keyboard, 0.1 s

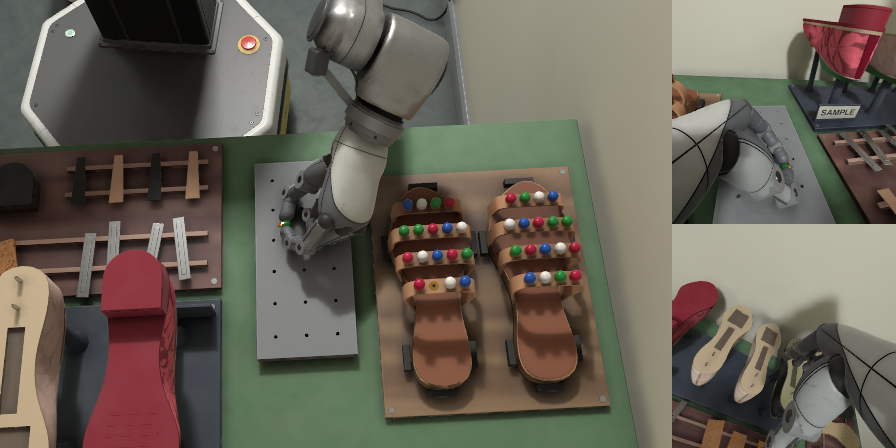R -406 538 267, 0 100 0, -9 0 -100, 104, tips 9 -10 133, 25 112 135, 7 113 135, -11 113 131. L -71 830 327, -66 75 -11, -12 4 99, 0, tips 18 -39 122, 19 -62 124, 7 -47 74, -11 -45 66. Base. Camera 839, -1 93 37, 100 2 0

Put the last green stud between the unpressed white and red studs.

L> r1
